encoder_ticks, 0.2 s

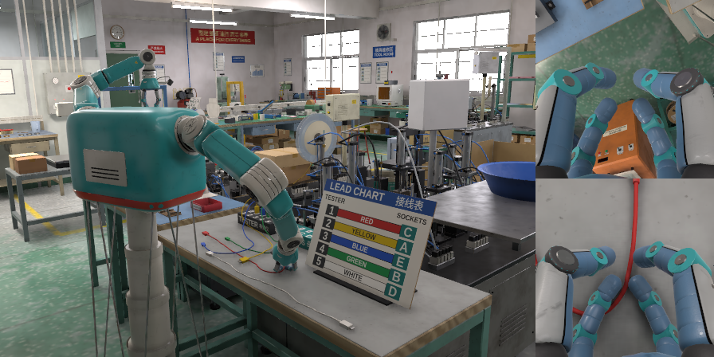R joints -40 69 -15 111 -69 15 -122, 218 -423 15, 54 43 -73, 6 -88 -47, 20, tips 0 -19 123, 18 0 123, 0 14 120, -13 0 120. L joints 99 77 -62 91 -68 114 -48, 426 357 511, 0 -1 -100, 1 -100 1, 24, tips 0 19 123, 19 0 123, 0 -19 123, -19 0 123. Torso joints 543. Base. Camera -1057 -1192 628, 82 53 -21, 54 -84 -2
1595,2835,1878,3312,1269,2216,661,20,0,-19,123,18,0,123,0,14,120,-13,0,120,3173,2929,1338,3087,1275,3343,1505,24,0,19,123,19,0,123,0,-19,123,-19,0,123,543,0,0,2048

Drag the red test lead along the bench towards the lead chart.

1598,2826,1876,3302,1269,2223,655,37,0,-19,123,19,0,123,0,32,126,-32,0,126,3175,2927,1337,3086,1275,3344,1507,24,0,18,123,19,0,123,0,-19,123,-19,0,123,542,0,0,2048
